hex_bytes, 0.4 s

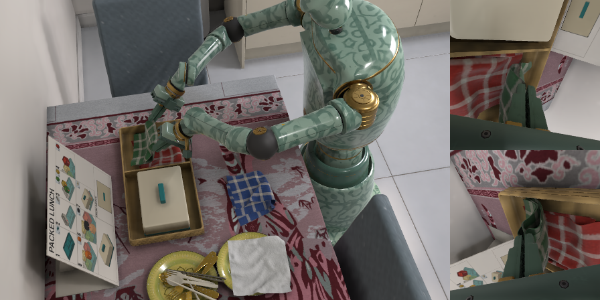R -278 1524 1329, -61 70 -36, 71 69 13, 3. L -253 1525 1198, -70 71 4, -71 -69 -14, 2. Base. Camera 1629, -1 79 61, 100 1 0

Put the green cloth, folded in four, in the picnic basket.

80999F80D7587FE829FFF80566480E89A8007E1FFF800800800
